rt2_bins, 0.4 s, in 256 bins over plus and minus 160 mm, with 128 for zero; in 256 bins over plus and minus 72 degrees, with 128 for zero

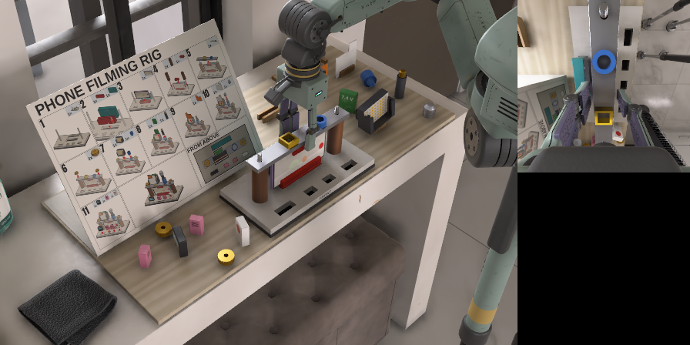R 539 181 135, 0 0 -100, -100 -3 0, 44. Base. Camera -235 953 1039, 56 -48 -68, -65 -76 0

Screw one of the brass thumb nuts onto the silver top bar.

0 128 129 142 128 128 129 161 128 128 128
